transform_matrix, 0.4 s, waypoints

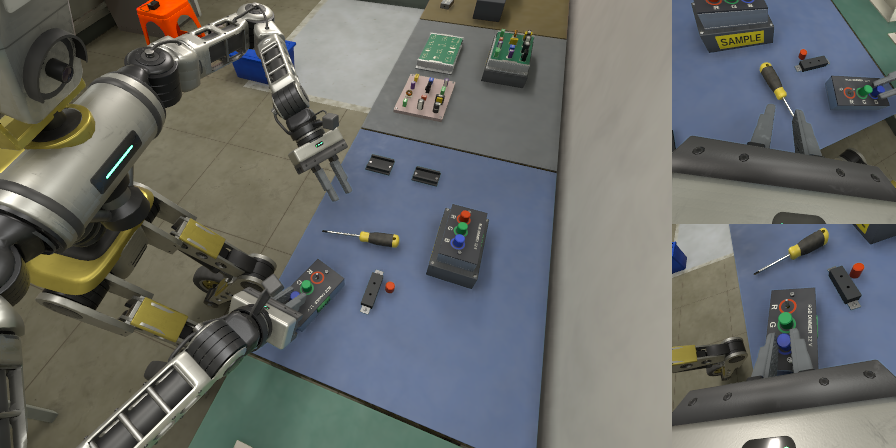R 392 -70 751, 21 72 -66, 96 -27 2, 17. L 430 162 797, 57 -47 -67, -64 -77 0, 25. Base. Camera 561 -324 1382, -17 56 -81, 97 23 -4
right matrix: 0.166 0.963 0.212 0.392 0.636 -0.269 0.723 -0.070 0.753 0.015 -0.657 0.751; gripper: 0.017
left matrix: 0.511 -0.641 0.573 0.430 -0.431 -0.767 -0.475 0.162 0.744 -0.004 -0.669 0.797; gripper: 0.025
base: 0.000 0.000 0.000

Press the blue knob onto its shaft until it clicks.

right matrix: 0.183 0.963 0.201 0.392 0.658 -0.271 0.703 -0.071 0.731 0.004 -0.683 0.723; gripper: 0.009
left matrix: 0.513 -0.641 0.571 0.431 -0.431 -0.767 -0.475 0.162 0.742 -0.003 -0.670 0.796
